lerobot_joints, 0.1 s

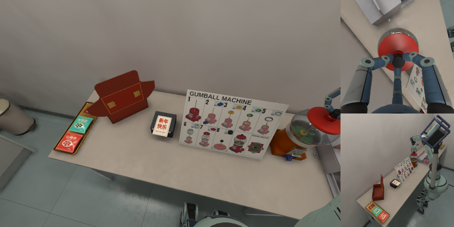R joints 29 26 76 -6 71 -146, 464 -301 310, -8 -14 -99, -50 86 -9, 23, tips 0 -18 146, 20 11 146, -16 10 144. Torso joints 277. Base. Camera 42 225 736, 55 12 -83, 22 -98 0
{"j1.pos": 29.0, "j2.pos": 26.1, "j3.pos": 76.4, "j4.pos": -6.1, "j5.pos": 70.8, "j6.pos": -146.4, "grip.pos": 16, "thumb_x.pos": 0.0, "thumb_y.pos": -17.6, "thumb_z.pos": 145.7, "index_x.pos": 19.5, "index_y.pos": 10.5, "index_z.pos": 146.3, "middle_x.pos": -15.9, "middle_y.pos": 10.3, "middle_z.pos": 144.4, "t1.pos": 277.5, "forward.pos": 0.0, "left.pos": 0.0, "turn_left.pos": 0.0}

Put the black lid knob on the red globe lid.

{"j1.pos": 28.9, "j2.pos": 26.1, "j3.pos": 76.4, "j4.pos": -6.3, "j5.pos": 70.8, "j6.pos": -146.2, "grip.pos": 12, "thumb_x.pos": 0.0, "thumb_y.pos": -18.7, "thumb_z.pos": 145.6, "index_x.pos": 20.5, "index_y.pos": 10.7, "index_z.pos": 146.3, "middle_x.pos": -17.0, "middle_y.pos": 10.3, "middle_z.pos": 144.6, "t1.pos": 277.5, "forward.pos": -0.1, "left.pos": -0.2, "turn_left.pos": 0.0}
